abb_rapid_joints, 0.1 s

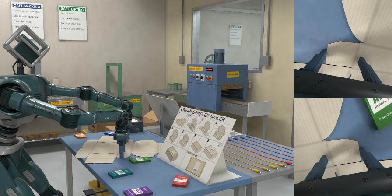R joints 72 19 -79 61 75 -83 47, 575 -115 816, 1 7 -100, -11 -99 -7, 81. L joints 82 21 -98 50 96 -75 21, 607 184 816, 0 -8 -100, -11 -99 8, 80. Torso joints 364. Base. Camera 573 -1798 1327, 8 99 -13, 100 -8 -1
T_ROB_R: MoveAbsJ [71.8,19.1,-78.8,61.3,75.3,-83.2,47.0], vmax, fine, tool0;
T_ROB_R: g_MoveTo 80.8;
T_ROB_L: MoveAbsJ [81.7,21.3,-98.2,49.6,95.6,-74.5,21.2], vmax, fine, tool0;
T_ROB_L: g_MoveTo 80.2;
Set_torso [363.7];
Set_base [0.0,0.0,0.0];

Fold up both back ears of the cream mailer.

T_ROB_R: MoveAbsJ [71.7,18.7,-78.6,61.1,75.5,-82.9,46.9], vmax, fine, tool0;
T_ROB_R: g_MoveTo 80.2;
T_ROB_L: MoveAbsJ [81.6,21.2,-98.0,49.7,95.8,-74.5,21.2], vmax, fine, tool0;
T_ROB_L: g_MoveTo 79.5;
Set_base [-0.1,-0.2,0.0];
